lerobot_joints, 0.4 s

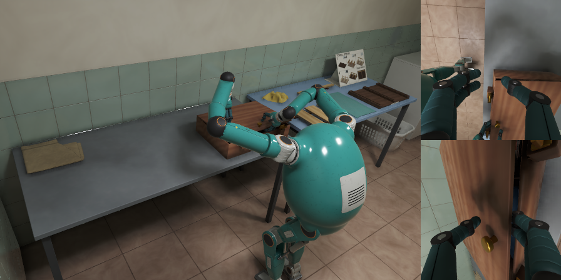R joints 115 50 -81 134 51 -97 -70, 480 -53 155, 72 0 -70, -70 0 -72, 35, tips 0 -27 145, 12 25 147, -12 25 147. L joints 124 92 -68 106 -64 110 48, 426 319 302, -1 1 -100, 100 1 -1, 36, tips 0 27 145, 12 -26 147, -12 -26 146. Torso joints 408. Base. Camera -735 1221 1153, 68 -49 -55, -54 -84 8
{"right_j1.pos": 114.9, "right_j2.pos": 49.9, "right_j3.pos": -80.6, "right_j4.pos": 134.3, "right_j5.pos": 50.9, "right_j6.pos": -97.3, "right_j7.pos": -70.2, "right_grip.pos": 28, "right_thumb_x.pos": 0.0, "right_thumb_y.pos": -26.7, "right_thumb_z.pos": 145.0, "right_index_x.pos": 11.5, "right_index_y.pos": 25.3, "right_index_z.pos": 146.5, "right_middle_x.pos": -11.5, "right_middle_y.pos": 25.1, "right_middle_z.pos": 146.7, "left_j1.pos": 123.9, "left_j2.pos": 91.9, "left_j3.pos": -68.4, "left_j4.pos": 106.0, "left_j5.pos": -64.5, "left_j6.pos": 109.7, "left_j7.pos": 48.0, "left_grip.pos": 28, "left_thumb_x.pos": 0.0, "left_thumb_y.pos": 27.0, "left_thumb_z.pos": 145.2, "left_index_x.pos": 11.5, "left_index_y.pos": -25.6, "left_index_z.pos": 146.8, "left_middle_x.pos": -11.5, "left_middle_y.pos": -25.9, "left_middle_z.pos": 146.4, "t1.pos": 407.8, "forward.pos": 0.0, "left.pos": 0.0, "turn_left.pos": 0.0}

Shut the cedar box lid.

{"right_j1.pos": 114.7, "right_j2.pos": 49.7, "right_j3.pos": -80.7, "right_j4.pos": 134.6, "right_j5.pos": 50.7, "right_j6.pos": -97.6, "right_j7.pos": -69.8, "right_grip.pos": 26, "right_thumb_x.pos": 0.0, "right_thumb_y.pos": -26.8, "right_thumb_z.pos": 144.9, "right_index_x.pos": 11.5, "right_index_y.pos": 23.6, "right_index_z.pos": 145.6, "right_middle_x.pos": -11.5, "right_middle_y.pos": 22.2, "right_middle_z.pos": 146.3, "left_j1.pos": 123.9, "left_j2.pos": 91.9, "left_j3.pos": -68.4, "left_j4.pos": 106.1, "left_j5.pos": -64.5, "left_j6.pos": 109.7, "left_j7.pos": 48.0, "left_grip.pos": 28, "left_thumb_x.pos": 0.0, "left_thumb_y.pos": 27.5, "left_thumb_z.pos": 145.1, "left_index_x.pos": 11.5, "left_index_y.pos": -25.9, "left_index_z.pos": 146.7, "left_middle_x.pos": -11.5, "left_middle_y.pos": -25.8, "left_middle_z.pos": 146.4, "t1.pos": 407.9, "forward.pos": 0.1, "left.pos": 0.0, "turn_left.pos": 0.0}
